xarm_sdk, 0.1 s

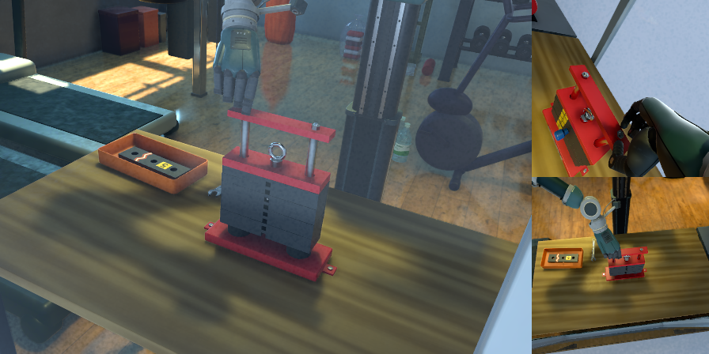R 479 -116 1076, 0 -1 -100, 87 49 0, 11, tips 17 28 106, 17 66 108, 6 43 74, -10 40 66, -21 39 60. Base. Camera 1184 241 1395, -80 -35 -49, -44 90 7
arm.set_servo_cartesian([478.9, -116.3, 1075.9, -179.9, 0.3, 119.2])
arm.set_gripper_position(102)
arm.move_thumb(17.0, 28.3, 106.0)
arm.move_index(17.5, 66.0, 107.8)
arm.move_middle(6.4, 43.4, 74.3)
arm.move_ring(-9.6, 40.2, 65.7)
arm.move_little(-20.9, 38.8, 59.8)
base.move(0.0, 0.0, 0.0)

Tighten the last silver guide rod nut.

arm.set_servo_cartesian([479.2, -116.3, 1075.5, -179.8, 0.2, 118.2])
arm.set_gripper_position(37)
arm.move_thumb(18.0, 33.3, 105.9)
arm.move_index(18.5, 61.0, 107.8)
arm.move_middle(6.4, 43.5, 74.2)
arm.move_little(-20.7, 38.7, 59.9)
base.move(0.1, 0.0, 0.0)
